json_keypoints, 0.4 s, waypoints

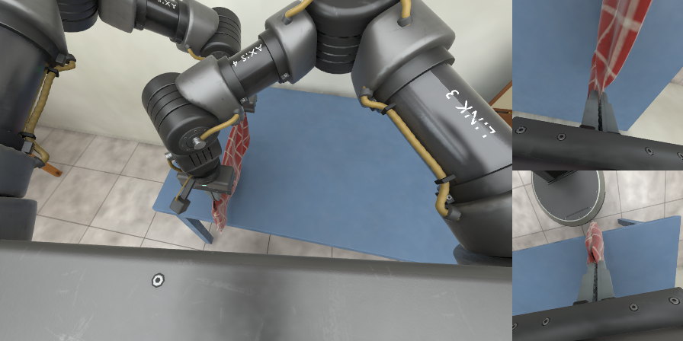R 319 118 211, 0 0 -100, 13 99 0, 2. L 599 80 205, 28 -4 -96, 13 99 0, 2. Base. Head 3 60. Camera 117 4 696, 50 3 -87, 5 -100 0
{"right": {"points": [319.3, 117.7, 331.0, 317.3, 106.5, 211.1, 320.2, 128.6, 211.0]}, "left": {"points": [565.9, 84.0, 320.1, 600.3, 90.6, 204.8, 597.4, 68.7, 204.8]}, "base": [0.0, 0.0, 0.000], "head": [0.051, 1.048]}

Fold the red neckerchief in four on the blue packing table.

{"right": {"points": [317.5, 116.0, 308.9, 316.6, 105.9, 188.9, 319.4, 125.7, 188.9]}, "left": {"points": [566.8, 81.9, 293.8, 602.1, 87.3, 178.8, 599.2, 67.5, 178.8]}, "base": [-0.1, 0.0, 0.000]}
